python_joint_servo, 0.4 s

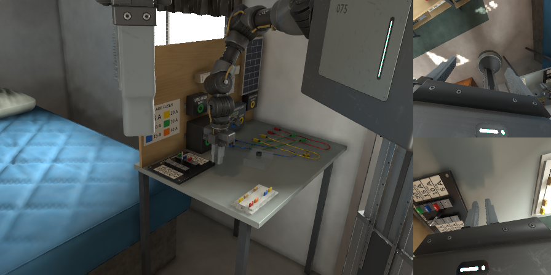R joints 47 83 -108 108 -31 -21 68, 218 -539 877, 0 0 -100, -60 80 0, 16. L joints 137 23 -133 84 -74 44 141, 564 290 1370, 0 0 -100, 0 -100 0, 110. Torso joints 927. Base. Camera 581 582 1453, -25 -89 -38, -97 25 5
right.servo_j([0.822, 1.451, -1.890, 1.888, -0.540, -0.362, 1.182])
right.gripper.move(0.016)
left.servo_j([2.388, 0.401, -2.330, 1.471, -1.296, 0.768, 2.456])
left.gripper.move(0.110)
torso.move(0.927)
base.move(0.000, 0.000, 0.000)

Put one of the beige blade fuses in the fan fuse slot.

right.servo_j([0.776, 1.399, -2.046, 2.111, -0.383, -0.632, 1.248])
left.servo_j([2.387, 0.401, -2.330, 1.470, -1.295, 0.768, 2.456])
